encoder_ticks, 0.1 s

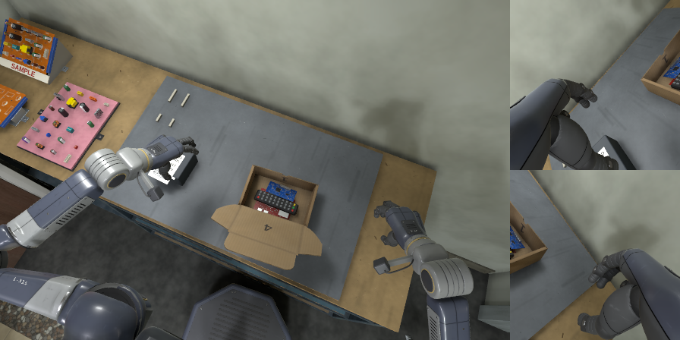R joints 77 72 -64 112 78 -75 5, 469 -282 1127, 12 6 -99, 91 38 13, 44, tips 15 17 125, 23 76 125, 6 76 125, -10 41 66, -21 39 59. L joints 85 99 -83 113 96 -47 7, 467 276 1129, 13 -6 -99, -91 40 -14, 85, tips 15 3 124, 23 -99 126, 6 -97 125, -10 -41 66, -21 -39 60. Torso joints 645. Base. Camera 194 -28 1949, 36 12 -93, 32 -95 0
2928,2868,1321,3321,2931,1189,2104,44,15,17,125,23,76,125,6,76,125,-10,41,66,-21,39,59,3016,3172,1099,3333,3138,1508,2125,85,15,3,124,23,-99,126,6,-97,125,-10,-41,66,-21,-39,60,645,0,0,2048

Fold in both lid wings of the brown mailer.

2938,2855,1271,3447,2829,1183,2282,32,15,21,125,23,72,125,6,72,125,-10,41,67,-21,38,59,3015,3219,1060,3461,2966,1544,2406,66,15,-9,124,23,-88,126,6,-85,125,-10,-41,65,-22,-40,59,645,0,0,2048
